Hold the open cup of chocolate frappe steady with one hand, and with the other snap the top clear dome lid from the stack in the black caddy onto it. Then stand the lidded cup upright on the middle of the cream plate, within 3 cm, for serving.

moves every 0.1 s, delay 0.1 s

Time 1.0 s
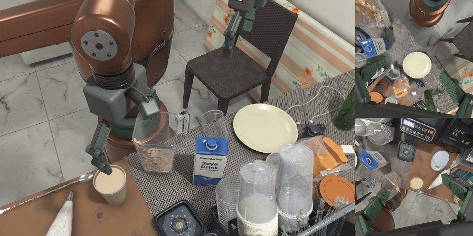C550 R475629335500600500451500413138e393588360 L542632426500600500549500587138e564580512

hold
Le498496501
Le494488503
Le491482505
R501500501499500500478 L498499501500502500465e490481504
R504502502498501500500 L493500499499506501500
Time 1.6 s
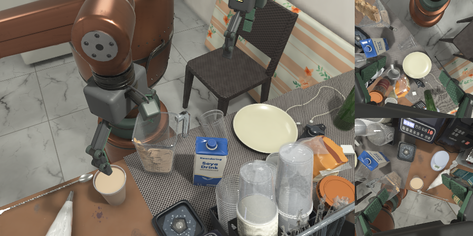C550 R475629335500600500451500413138e393588360 L543632426500600500549500587137e562577513

R507504502498502500500 L487501497499513501500
R509506502497502500500 L481503495499521502500
R510507502497503500500 L475504494498528503500
R512508502496503500500e507499498 L472504493498532504500
R515509503495504500500e510498497 L472504493498535504500
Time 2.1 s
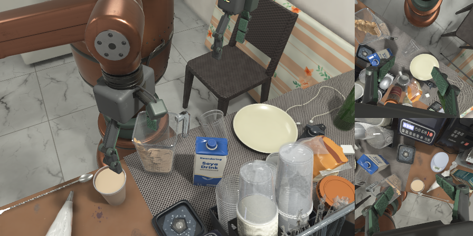C550 R478631336499600496448496415116e394587360 L535633424497600499571503570103e561576511

R518511503494504501500 L473504493498536503500
R520513503493505500500 L474505493497536503500
R520513504493505500500 L473505494497536504500e500512487
R521513505493505500500 L474505495497536504500
R522514504493506500500 L475505494497536504500
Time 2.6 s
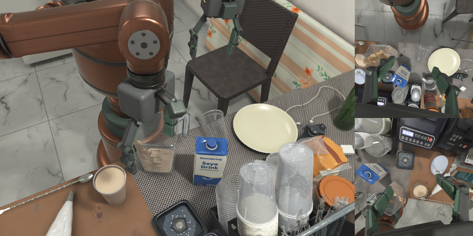C550 R486637337498599486442487419116e399585359 L523635421491600499597509522103e561582505

R523515504493506500500 L476506494496536503500
R523515504493506500500 L476506494496535503500
R523515504492506500500 L476506495496535502500
R523515504493506499500 L475506495496536502500
R523515504493506499500 L475507495495536503500
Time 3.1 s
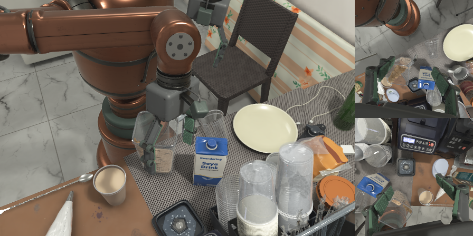C550 R497643339495597475435478427116e409580359 L512638418486599500593513467103e561589498

R523515504493506499500 L475508494495536503500e496515485
R523515504493506499500 L474509495495535503500
R523515504494505499500 L473509495494535502500
R523515504494506498500 L472510494494535502500
R523515504495506498500 L472512493493536502500
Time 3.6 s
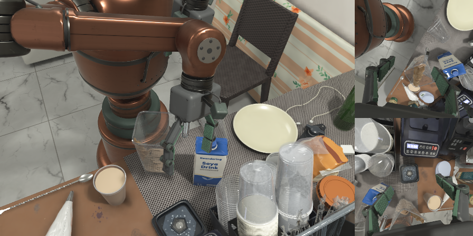C550 R507650340493594466429472436116e421576359 L501641416482598501561511422103e559596490

R523515504495506498500 L471513494493535502500
R523515504495506497500e528495504 L469514494491535502500
R524515505496506497500 L467516494491535503500
R524514505497506495500 L465519493489535503500
R524515505498506495500 L462522493488534503500e493525486
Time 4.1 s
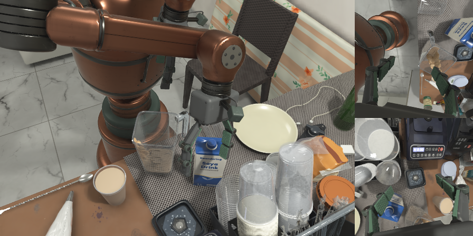C550 R518657342492591460422470446116e435574361 L487648413479598499510502401103e555605482

R523515504498505494500 L460525493487533504500e493527487
R522514504499505494500 L457529493485532504500e493530488
R520512505501505492500 L456533493483531505500
R518510505503504491500 L454539494480529507500
R516509504504503490500 L454544494478527509500
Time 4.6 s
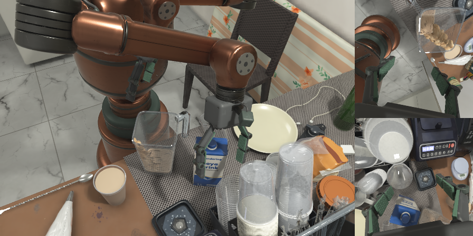C550 R528664344497591460415477453116e444575362 L469660409471595490462479410103e551617476

R515508503505503490500 L455547493476525509500
R513506503505503490500 L457548491473523507500
R510505503505502491500 L459548489472522504500
R506503502504501493500 L463548485470520499500
R504501501503500494500 L468545480470517493500
